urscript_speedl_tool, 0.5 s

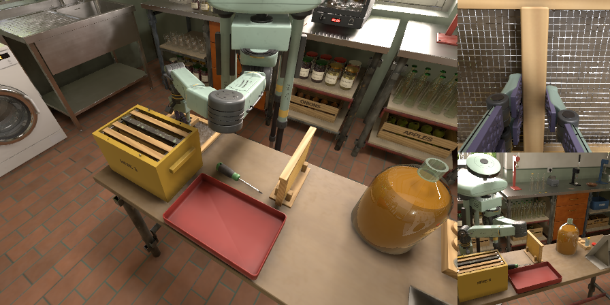R -199 644 817, 0 100 0, 85 0 -53, 21. Base. Camera 686, -1 71 71, 100 1 0

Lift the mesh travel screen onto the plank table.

speedl(in_tool([0.001, 0.000, 0.025, 0.00, 0.00, 0.00]), a=5)
rq_move(230)
set_base([0.000, 0.000, 0.000])
